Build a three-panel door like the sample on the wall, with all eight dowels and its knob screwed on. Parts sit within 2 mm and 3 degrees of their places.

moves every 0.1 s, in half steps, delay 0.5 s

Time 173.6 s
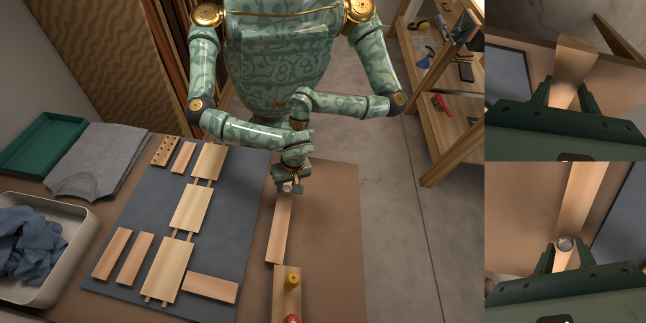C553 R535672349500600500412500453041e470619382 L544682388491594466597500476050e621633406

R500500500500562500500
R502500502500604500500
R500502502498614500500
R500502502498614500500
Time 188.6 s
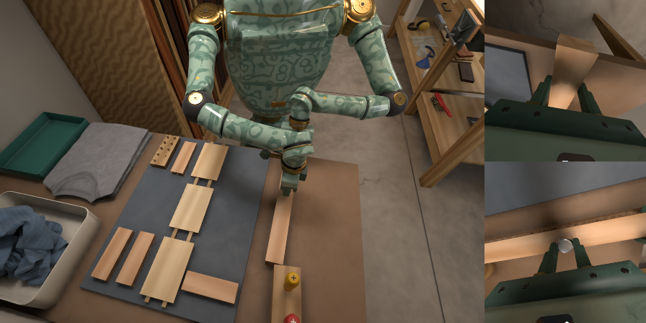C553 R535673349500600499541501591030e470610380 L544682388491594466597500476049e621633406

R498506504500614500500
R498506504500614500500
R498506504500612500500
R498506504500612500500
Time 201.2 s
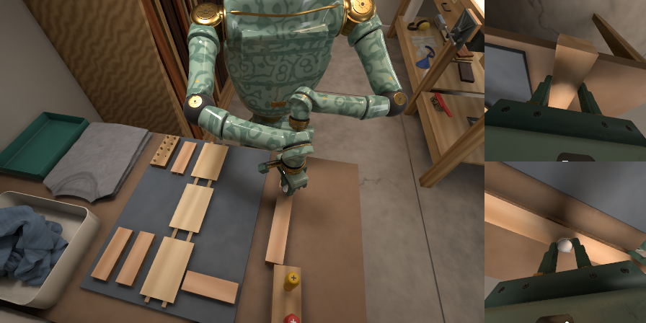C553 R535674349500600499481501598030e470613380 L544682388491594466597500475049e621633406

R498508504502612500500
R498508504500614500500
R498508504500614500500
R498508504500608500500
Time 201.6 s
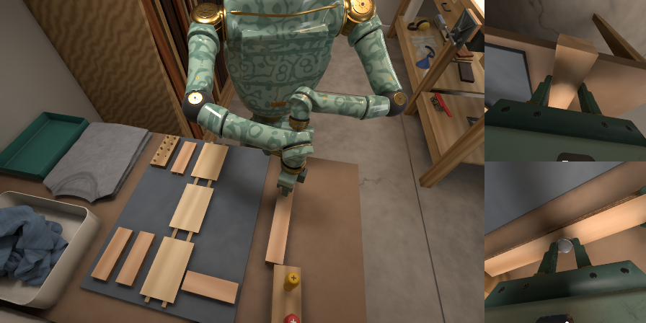C553 R535674349500600499559500581030e470610380 L544682388491594466597500476049e621633406

R498508504502582500500
R500500500500496500500 L500500500
hold
hold
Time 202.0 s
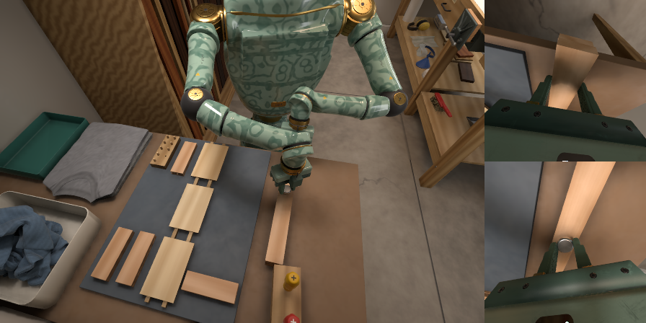C553 R535674349500600499599500512030e470606379 L544682388491594466597500475049e621633406

hold
hold
R500502502500516500500
R500502502500536500500
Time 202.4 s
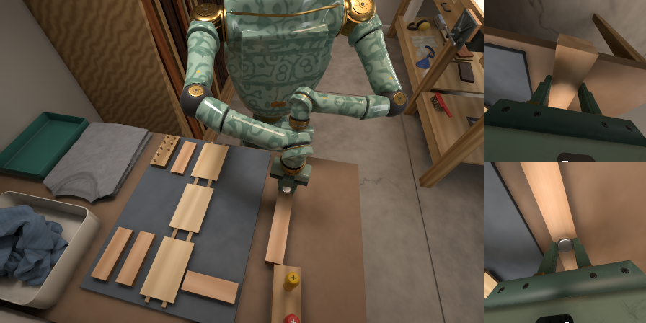C553 R535674349500600499598500483030e470606379 L544682388491594466597500476050e621633406

R498504502500546500500
R500500500500496500500
hold
hold
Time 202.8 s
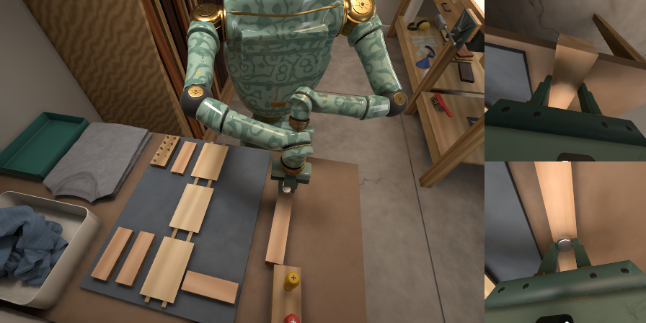C553 R535674349500600499598500481030e470605379 L544682388491594466597500476049e621633406

hold
hold
L500500500500500500520
hold
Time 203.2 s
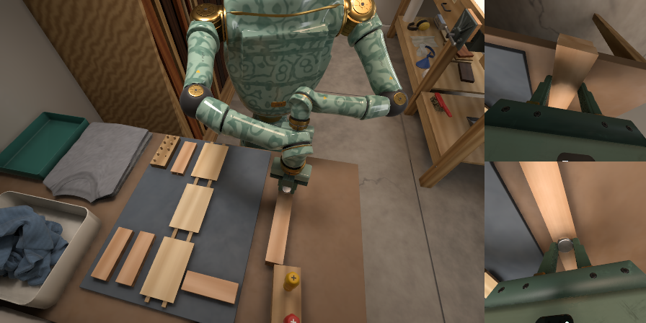C553 R535674349500600499597500474030e470605378 L544682388491594466597500476050e621633406

hold
hold
L500498502
L500480502
L500458502
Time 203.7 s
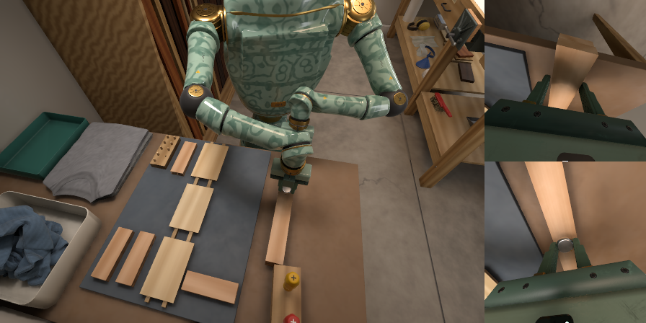C553 R535674349500600499597500475029e470605378 L544682388491594466597500476069e621633406

L500446500
L500448500
L498466500
L498486500
hold
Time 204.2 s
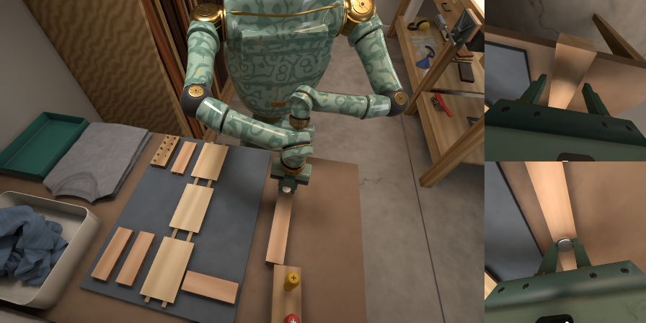C553 R535674349500600499597500475029e470605378 L544678388491594466597500476070e621631405

hold
L512482499500500502500
L529468495500498502500
L560470483500498504500
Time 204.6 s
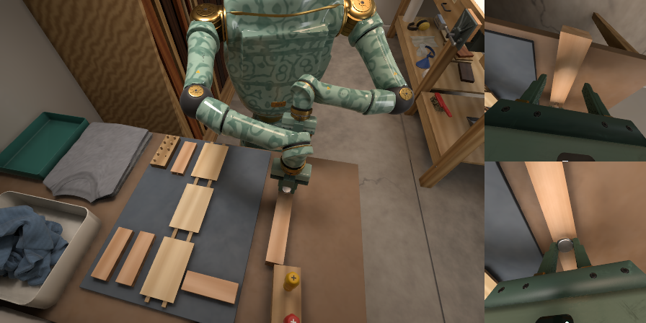C553 R535674349500600499597500475029e470605378 L544670388491594466597500476070e621626402

L587486472499496506500
L604500459
R500496502 L607508448
R500480502 L602510437500500498500
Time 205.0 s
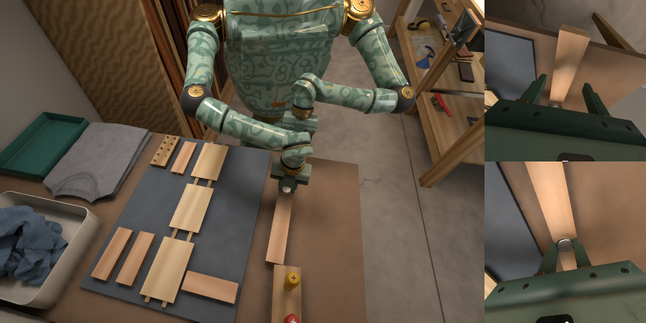C553 R535674349500600499597499475029e470605378 L547667387491594466597501476070e624624402

R498462502 L597512429500502496500
R485454511498502498500 L593510426501504494500
R464458523498504498500 L587508428499504494500
R434468540498504496500 L569502444498502496500
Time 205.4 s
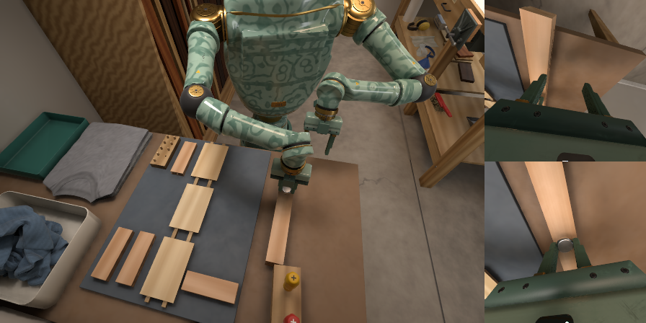C553 R535674349500600499597500475029e470605378 L566666379488593466597504478070e643621414

R409478552498506496500 L552500463
R393486554500504496500 L528498480
R390492542
R403498511
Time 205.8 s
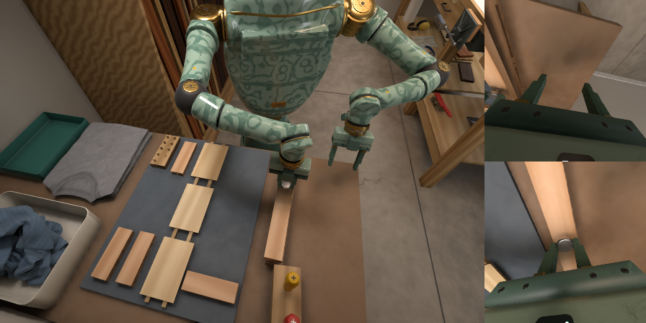C553 R532666351501600498596498474029e464600378 L586669364490594467597501476070e652618422

R422502479502498502500
R445510439502496504500
R468520415501494506500
R485532426501494506500
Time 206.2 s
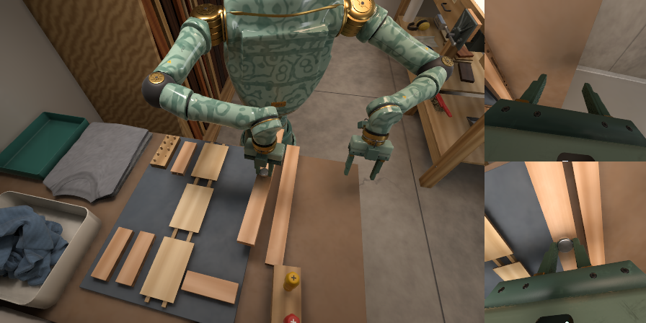C553 R511663361504600497596495471029e441597384 L593669358491594466597501475070e654616424

R494536451
R498534476
R501524494
R500512500
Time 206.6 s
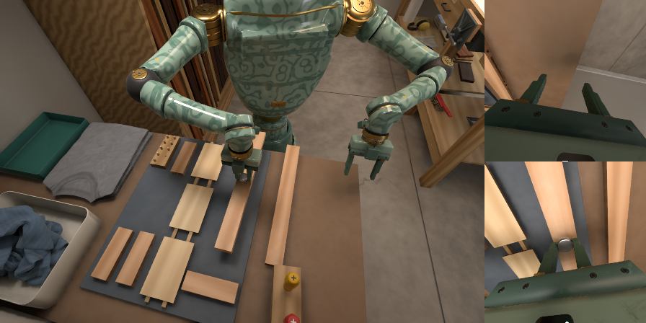C553 R499666350502600499597498474029e436599387 L593669359491594466597500475070e654616424

R502502502
hold
hold
hold
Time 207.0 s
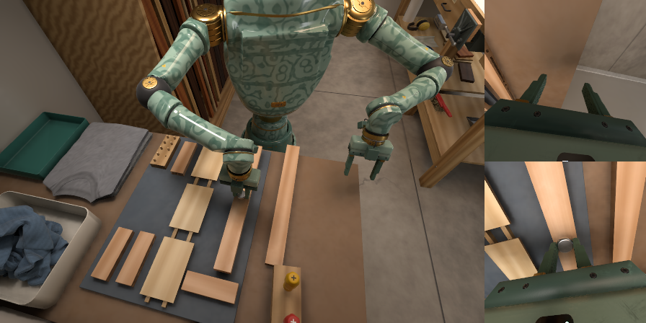C553 R498673343500600499597499476029e440603385 L593669358491594466597500475070e654616424

hold
R500498500
R500502500
R500506502
R500506502
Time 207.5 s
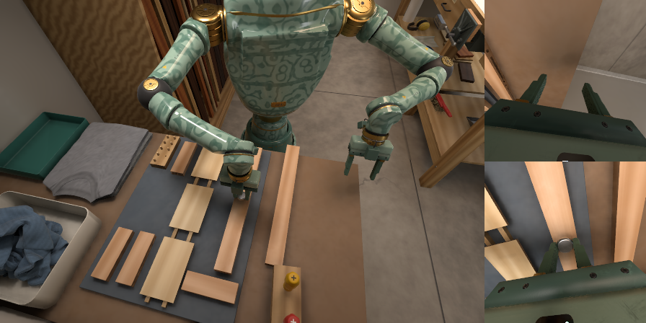C553 R498674343500600499597499476029e440604385 L593669358491594466597500475070e654616424

R500506502
R500506502
R500496502
hold
hold
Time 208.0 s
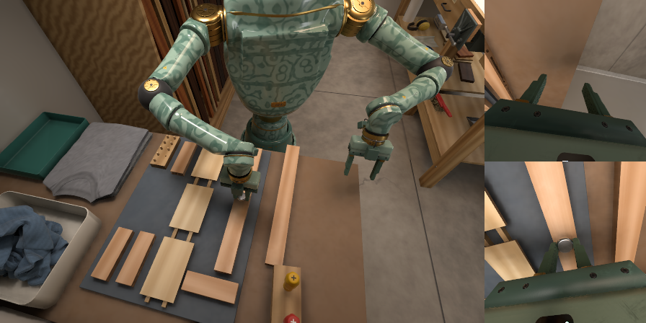C553 R498676343500600499597499476029e440605385 L593669358491594466597500475070e654616424

hold
hold
hold
R500496500500500500521
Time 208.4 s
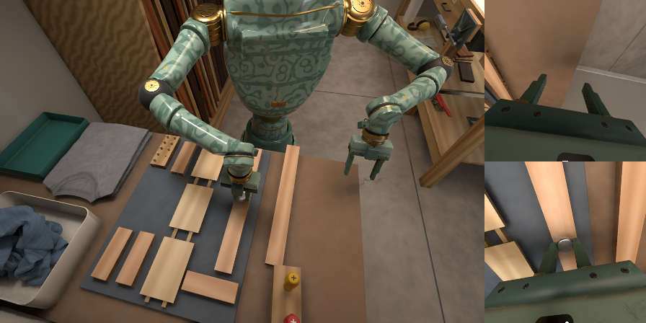C553 R498676343500600499597499476029e440605385 L593669358491594466597500475070e654616424

R500498502
hold
R500502502
hold
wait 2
